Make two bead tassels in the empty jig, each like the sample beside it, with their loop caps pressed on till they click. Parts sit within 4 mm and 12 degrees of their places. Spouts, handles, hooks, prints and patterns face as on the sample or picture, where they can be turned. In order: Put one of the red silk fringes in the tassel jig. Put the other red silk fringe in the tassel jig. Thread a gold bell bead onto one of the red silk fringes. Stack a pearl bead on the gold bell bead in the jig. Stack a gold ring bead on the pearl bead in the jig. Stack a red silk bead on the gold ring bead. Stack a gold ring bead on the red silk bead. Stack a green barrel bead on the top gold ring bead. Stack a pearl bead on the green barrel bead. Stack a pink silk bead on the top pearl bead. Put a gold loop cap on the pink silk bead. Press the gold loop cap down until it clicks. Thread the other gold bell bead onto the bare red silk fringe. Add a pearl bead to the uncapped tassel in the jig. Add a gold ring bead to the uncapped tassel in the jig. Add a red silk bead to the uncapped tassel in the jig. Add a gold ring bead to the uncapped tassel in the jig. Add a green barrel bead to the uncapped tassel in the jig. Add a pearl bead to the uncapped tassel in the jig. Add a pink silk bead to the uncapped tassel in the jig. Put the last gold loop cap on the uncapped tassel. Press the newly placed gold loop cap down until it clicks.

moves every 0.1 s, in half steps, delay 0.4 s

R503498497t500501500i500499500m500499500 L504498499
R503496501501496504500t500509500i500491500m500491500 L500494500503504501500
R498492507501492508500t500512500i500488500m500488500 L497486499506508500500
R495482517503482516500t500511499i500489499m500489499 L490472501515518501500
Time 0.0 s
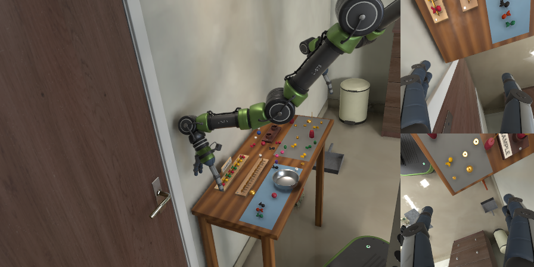C530 R635724704500600500440500580126t500425646i512574647m488574647e664638647 L480724535500600500560500420126t500575645i512426647m488426647e553651531

R490472527505474526500t500510499i500490499m500490499 L485458501523528500500
R487460534507462533500t500511500i500489500m500489500 L480440498530540502500
R485450541509450539500t500512500i500488500m500488500 L479424495534550505500
R489440540513442542500t500512500i500488500m500488500 L481412488534560507500
R495432540515436542500t500512500i500488500m500488500 L485404480533566510500
R503426533517434536500t500512500i500488500m500488500 L492400471527570512500
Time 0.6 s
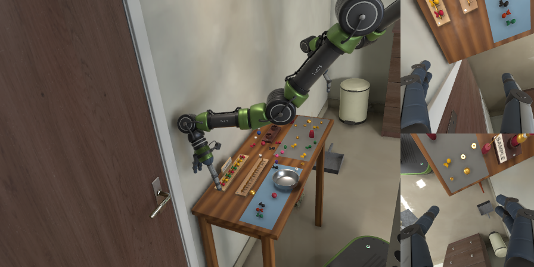C530 R633722706494600501435495576102t500439645i512559647m488559647e665640646 L479721536500600506554505416126t500575645i512426647m488426647e553651530

R509422526518432534500t500512500i500488500m500488500 L498398463524572513500
R518420521521430529500t500512500i500488500m500488500 L508398455515572514500
R526420514521428524500t500501500i500499500m500499500 L511396447512574515500
R535420509522428520500t500511498i500492499m500492499 L519396440504574518500
R543420502522428514500t500504500i500496500m500496500 L523398433500576519500
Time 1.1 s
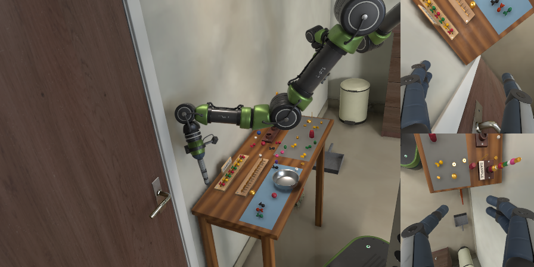C530 R630711714467595500416471547066t500458646i512541647m488541647e670644644 L475705534502596527519526405126t500575645i512426647m488426647e556654525

R552420497522428509500t500505500i500495500m500495500 L527400427492574520500
R559422492525428504500t500507499i500494499m500494499 L531400419486574520500
R566424490525428500500t500519494i500485496m500485496 L536400415479572520500
R573426485526428495500t500499500i500500501m500500501 L539400410474572522500
R581426482526430491500t500493502 L539406412471566521500
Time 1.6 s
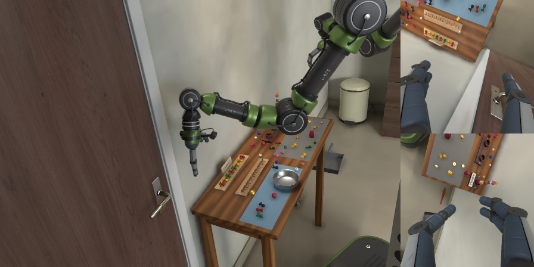C530 R634696717453588494412453500041t500471645i512529646m488529646e676649641 L477686525507594532470533411126t500575645i512426647m488426647e560656520

R588426480527430486500i500507502m500507502 L539414417469560519500
R594428478527432480500 L534430429471548514500
R598428476527434476500 L526446446476536510500
R603428473528436471500 L517464464484522508500
R606426471527438467500 L510480480
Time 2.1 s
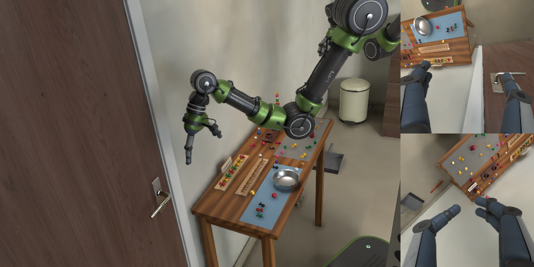C530 R646681715458590487423457453031t500476644i512524646m488524646e681653637 L483667509506598516428515433126t500575645i512426647m488426647e563659515

R604430470524444464500
R598434472522450465500
R582446475519460468500
R564458482515470476500
R542472487509482482500
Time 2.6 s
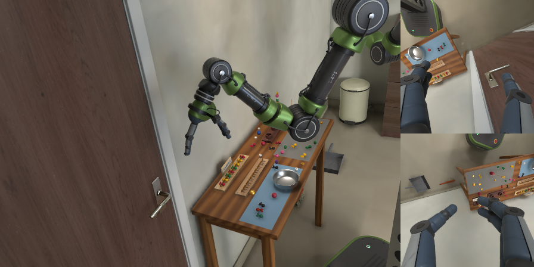C530 R665668711477597490447479418037t500472645i512527647m488527647e686657632 L487657498500600501413500450126t500575645i512426647m488426647e566660513

hold
R511492496501496496500
hold
hold
hold
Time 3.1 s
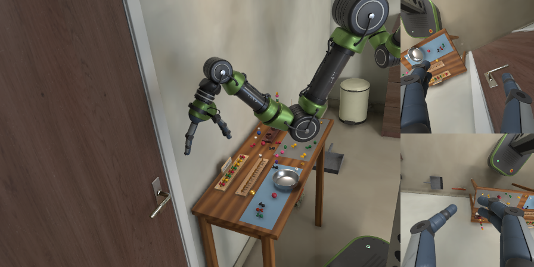C530 R681658708498600499469499405037t500472645i512527647m488527647e689659628 L487657498500600500413500451126t500575645i512426647m488426647e566660513

hold
hold
R504498499 L506498498
R506498498
L506498498
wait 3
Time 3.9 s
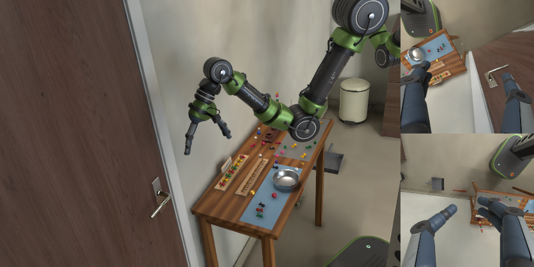C530 R682657707500600500470500405037t500472645i512527647m488527647e689659628 L487657498500600500413500451126t500575645i512426647m488426647e566660513

R501500497
R501506497e500506500 L501504497e498506501
R502516499e500516500 L502514499e498514501
R502528499e500530500 L502528499e498528501
R502542499e500542500 L504540499e498542501
R502554499e499554498 L504554499e501552502
R502566499e500560494 L504566499e505560502
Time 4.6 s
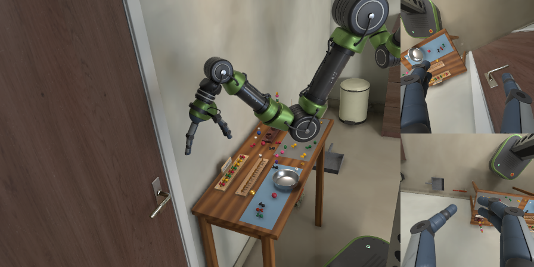C530 R682657707500600499470500405037t500472645i512527647m488527647e689659628 L488657498500600500413500451126t500575645i512426647m488426647e566660513

R504568499e500562494 L502568499e505562502
R504566499e501562496 L501564497e503560501
R503560497e499560498 L501558497e501558502
R501560497e499558498 L501558497e500558500
R501556497e500558500 L502556499e498556501
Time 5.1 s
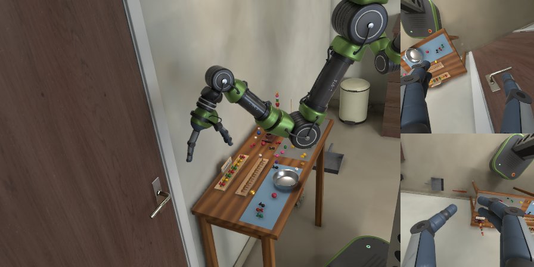C530 R682665707500600500470500405037t500472645i512527647m488527647e689667628 L488665498500600500413500451126t500575645i512426647m488426647e566668513

R502558499e500558500 L502556499e499558503
R502556499e499558503 L504554499e498558501
R502558499e501558502 L504556499e498558501
R504556499e499558503 L504554499e498558501
R504556499e500558500 L502556499e498558501
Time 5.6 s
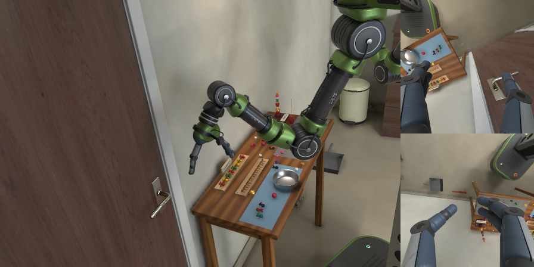C530 R682677707500600499470500405037t500472645i512527647m488527647e689679627 L488677497500600500413500451126t500575645i512426647m488426647e567679513

R504558499e500558500 L502558499e498558501
R502558499e500558500 L502558499e499558503
R502558499e500558500 L502558499e498558501
R502556499e498558501 L502556499e498558501
R502556499e499558503 L502556499e498558501
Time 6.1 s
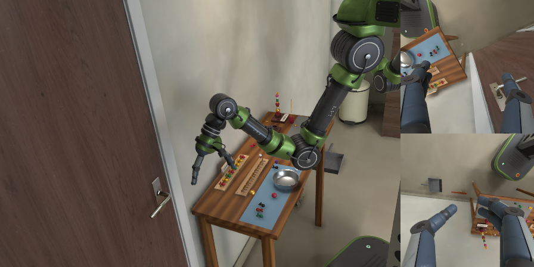C530 R682688707500600499470500405037t500472645i512527647m488527647e689690627 L488688497500600500413500451126t500575645i512426647m488426647e567690513

R502556499e498558501 L502556499e498558501
R502556499e500558500 L502556499e498558501
R502556499e500558500 L503554497e498558501
R502550499e499556504 L503550497e494556500
R501542497e498552507 L503540497e491552499
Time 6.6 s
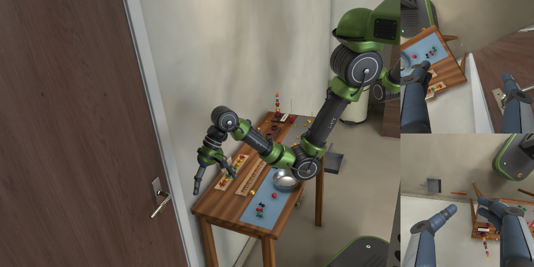C530 R682700707500600500470500405037t500472645i512527647m488527647e689701627 L488699498500600500413500451126t500575645i512426647m488426647e567701513

R501528497e498538507 L502528499e492538501
hold
R502506499
hold
R504502499
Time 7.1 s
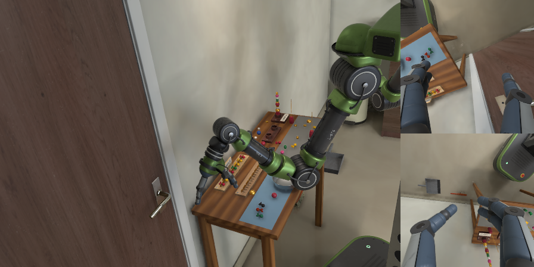C530 R682710707500600500470500405037t500472645i512527647m488527647e689712628 L488710497500600500413500451126t500575645i512426647m488426647e566712513

hold
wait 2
B500500502
B503499512
B507497528
B511496546
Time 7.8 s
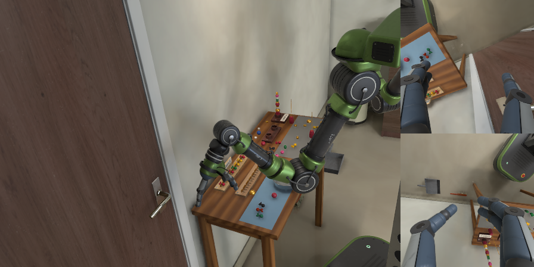C530 R682712707500600499470500405037t500472645i512527647m488527647e689714628 L488712498500600500413500451126t500575645i512426647m488426647e566715513

B514495559
B517495568
B518494571
B517494569
B514495560
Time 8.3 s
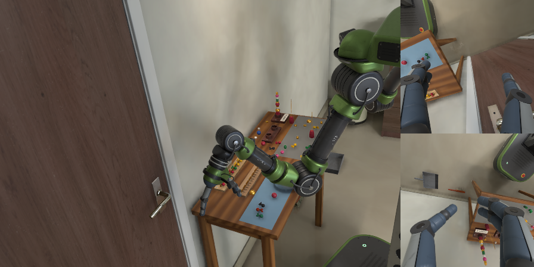C530 R666712711500600500479499402037t500472645i512527647m488527647e682714632 L491712484500600500418500443126t500575645i512426647m488426647e567715509

B511496547
B507498531
R504498499
hold
hold
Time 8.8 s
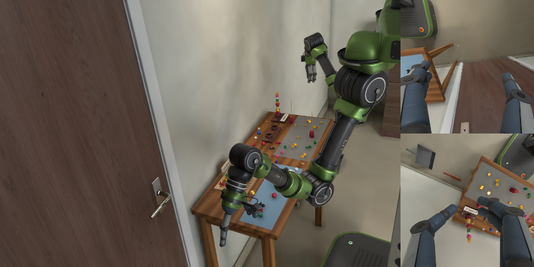C530 R622712715500600499502499400037t500472645i512527647m488527647e656714642 L504712454500600500433500426126t500575645i512426647m488426647e573715494

hold
hold
hold
hold
hold
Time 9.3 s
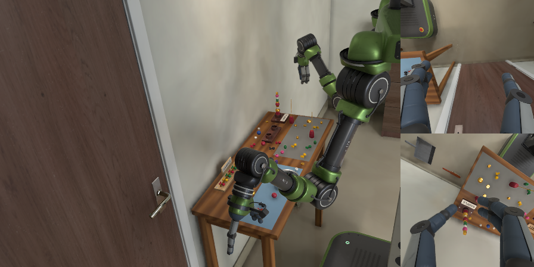C530 R615712714500600500506500400037t500472645i512527647m488527647e649714643 L507712449500600500436500423126t500575645i512426647m488426647e574715491

hold
R500518494500500506500
R496540489500500513500
R493574479499500522500
R490600472498500530500
R487624464498500537500
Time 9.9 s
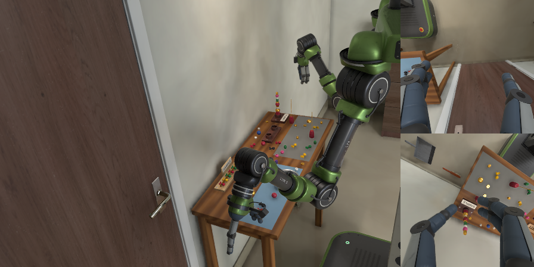C530 R615712714500600500506500400037t500472645i512527647m488527647e649714643 L507712449500600500436500423126t500575645i512426647m488426647e574715491

R484636459497500541500
R483640457498500543500
R484634459497500541500
R486614467500500536500
R489588474499500528500
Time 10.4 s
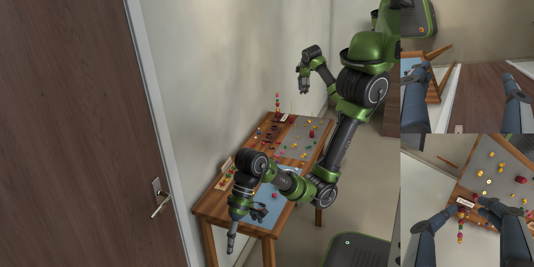C530 R612728709484599498506499400038t500472645i512527647m488527647e656720633 L507712449500600500436500423126t500575645i512426647m488426647e574715491

R494556483
hold
hold
R502502499501500502500
hold
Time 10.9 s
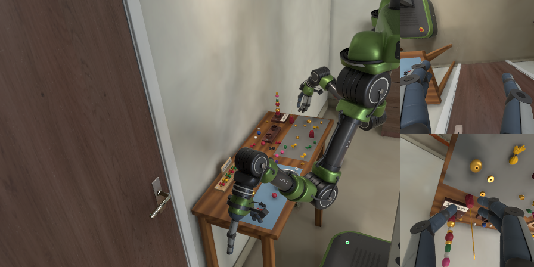C530 R609750703462592497507499400038t500472645i512527647m488527647e668725614 L507712449500600500436500423126t500575645i512426647m488426647e574715491

hold
R491508499
R478518499
R466526499
R458530500
R457530498
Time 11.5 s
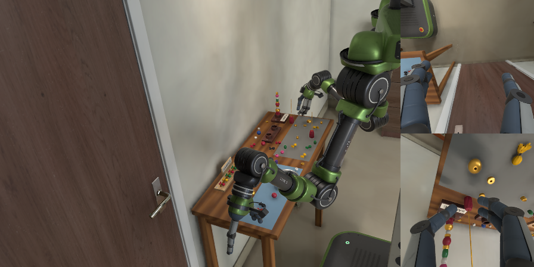C530 R608753702459591497507500400038t500472645i512527647m488527647e669725612 L507712449500600500436500423126t500575645i512426647m488426647e574715491

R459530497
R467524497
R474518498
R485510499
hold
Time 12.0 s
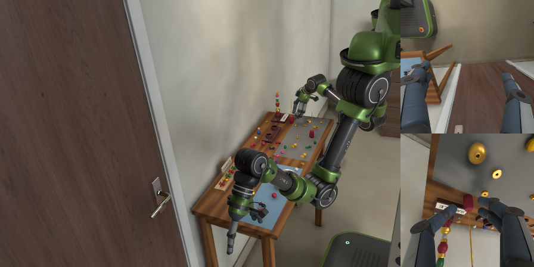C530 R601758702459591497507500400038t500472645i512527647m488527647e668725613 L507712449500600500436500423126t500575645i512426647m488426647e574715491

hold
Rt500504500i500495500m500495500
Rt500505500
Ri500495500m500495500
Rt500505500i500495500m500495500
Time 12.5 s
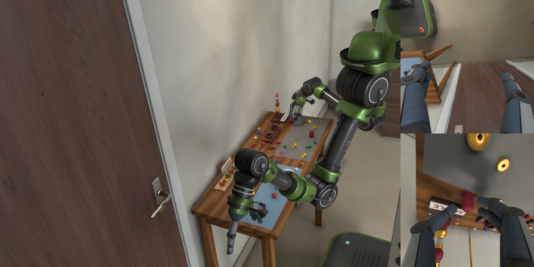C530 R597761701459591497507500400038t500472645i512527647m488527647e667725614 L507712449500600500436500423126t500575645i512426647m488426647e574715491

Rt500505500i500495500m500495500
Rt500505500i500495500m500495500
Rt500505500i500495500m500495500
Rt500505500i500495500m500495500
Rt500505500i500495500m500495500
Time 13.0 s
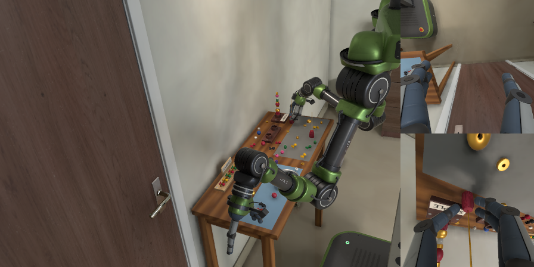C530 R597761701459591497507500400025t500479645i512520647m488520647e667725614 L507712449500600500436500423126t500575645i512426647m488426647e574715491

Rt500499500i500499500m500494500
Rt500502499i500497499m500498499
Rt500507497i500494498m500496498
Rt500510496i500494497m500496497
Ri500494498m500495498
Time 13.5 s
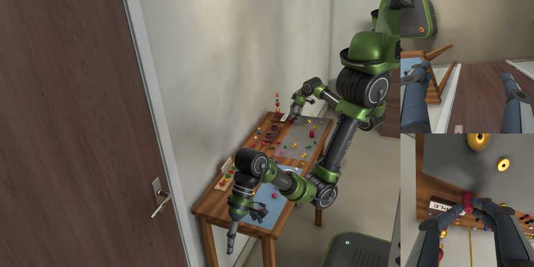C530 R597761701459591497507500400014t500484646i512515647m488514647e667725614 L507712449500600500436500423126t500575645i512426647m488426647e574715491

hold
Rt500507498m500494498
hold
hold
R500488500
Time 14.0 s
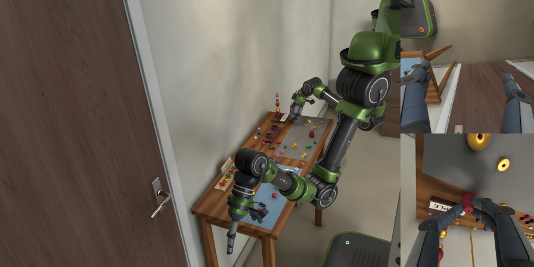C530 R597761701459591497507500400012t500485645i512515647m488514646e667725614 L507712449500600500436500423126t500575645i512426647m488426647e574715491

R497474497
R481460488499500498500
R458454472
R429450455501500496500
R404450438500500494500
